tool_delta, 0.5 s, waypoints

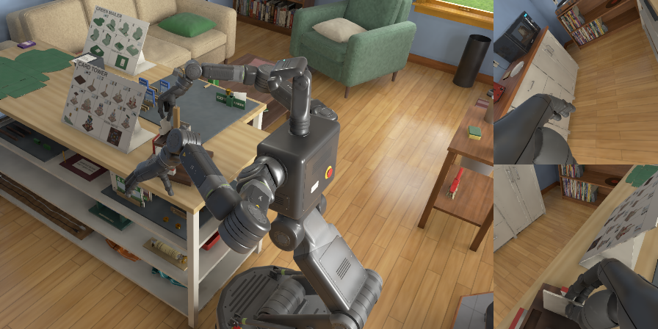R -258 978 1571, 2 82 -58, -92 24 31, 0, tips 15 39 124, 24 53 126, 6 53 125, -11 43 56, -22 42 51. L -224 891 1021, 0 100 0, 100 0 -6, 96, tips 15 12 123, 21 -106 124, 4 -106 125, -13 -107 122, -28 -104 102. Base. Camera 1183, 4 60 80, 100 -7 0

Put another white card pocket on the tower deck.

R491504510499500498500t501510496i499494498m500495498r500500500l501499501 L501500500500500500500 B500500500
